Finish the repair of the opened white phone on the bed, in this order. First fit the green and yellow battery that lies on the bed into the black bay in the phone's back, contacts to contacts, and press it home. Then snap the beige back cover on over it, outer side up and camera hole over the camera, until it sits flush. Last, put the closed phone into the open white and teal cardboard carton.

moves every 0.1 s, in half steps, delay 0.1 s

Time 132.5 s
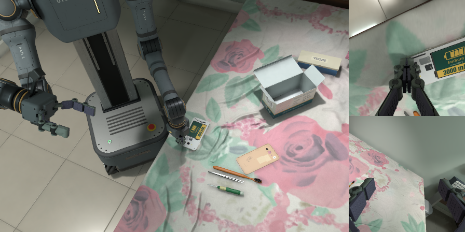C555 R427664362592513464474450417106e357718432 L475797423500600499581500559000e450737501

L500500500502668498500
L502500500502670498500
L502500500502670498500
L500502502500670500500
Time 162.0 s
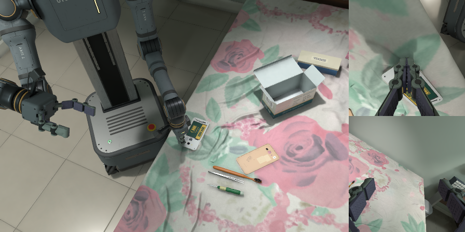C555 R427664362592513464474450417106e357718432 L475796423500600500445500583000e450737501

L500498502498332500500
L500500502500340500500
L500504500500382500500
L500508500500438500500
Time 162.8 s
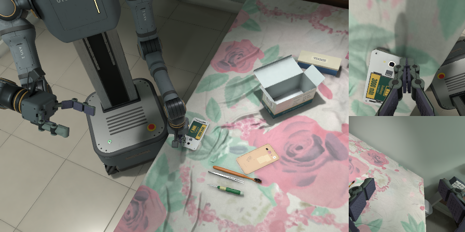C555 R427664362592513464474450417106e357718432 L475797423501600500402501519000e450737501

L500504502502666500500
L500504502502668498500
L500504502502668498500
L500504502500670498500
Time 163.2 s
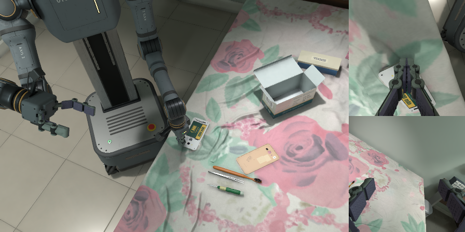C555 R427664362592513464474450417106e357718432 L475797423501600500450501587000e450737501

L500504502500670500500
L499504504502670500500
L499502504502670500500
L500502502502670498500
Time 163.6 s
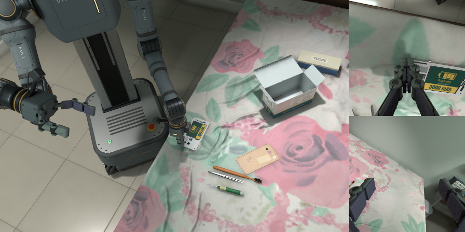C555 R427664362592513464474450417106e357718432 L475797423500600499537501593000e450737501

L502502502500670498500
L502502502500670498500
L502504502500670500500
L500504502502670498500
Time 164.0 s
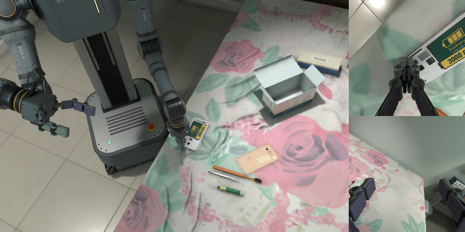C555 R427664362592513464474450417106e357718432 L475797423500600499596500529000e450737501

L500504502502670498500
L500502502502670498500
L502504502500670498500
L502504502500670500500
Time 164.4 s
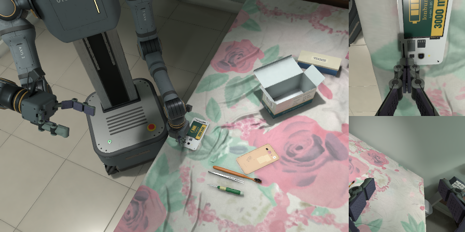C555 R427664362592513464474450417106e357718432 L475797423500600500582499443000e450737501

L501502504500670500500
L501502504500670498500
L499504504500670498500
L500504502502670498500
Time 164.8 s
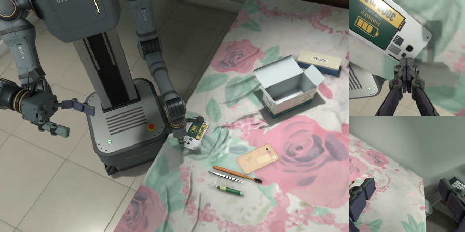C555 R427664362592513464474450417106e357718432 L475797423500600499507499400000e450737501

L500502502502670498500
L502502502502662498500
L502502502500620500500
L500502502500572500500
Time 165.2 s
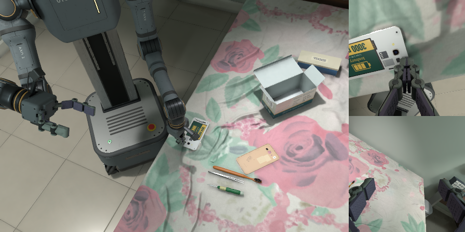C555 R427664362592513464474450417106e357718432 L475797423501600500428500431000e450737501

hold
hold
hold
hold
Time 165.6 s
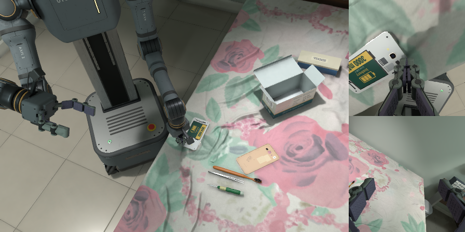C555 R427664362592513464474450417106e357718432 L475797423501600499415500447000e450737501

L500498502
L502492502500492500500
L502492502500452500500
L500492502500402500500
L500496502500364500500
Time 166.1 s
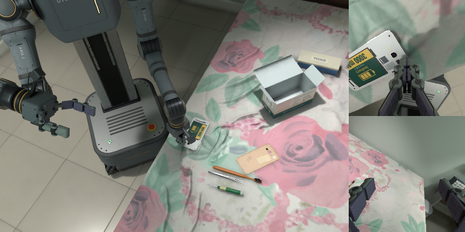C555 R427664362592513464474450417106e357718432 L475797423501600500422500438000e450737501

L500496502498344500500
L500498502498336500500
L500498502498334502500
L500498500498332502500
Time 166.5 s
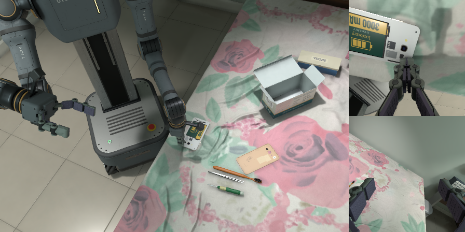C555 R427664362592513464474450417106e357718432 L475797423501600500492500400000e450737501

L500498500500332502500
L500498500500332500500
L500498502500334500500
L500498502500334500500
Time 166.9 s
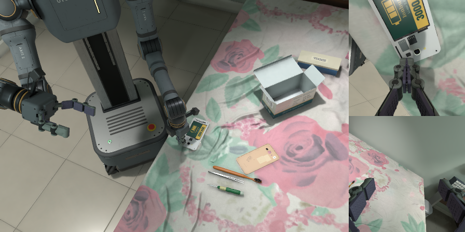C555 R427664362592513464474450417106e357718432 L475797423500600500573500432000e450737501

L500498502498334500500
L500498502498332500500
L500498502498332500500
L498498500498332502500
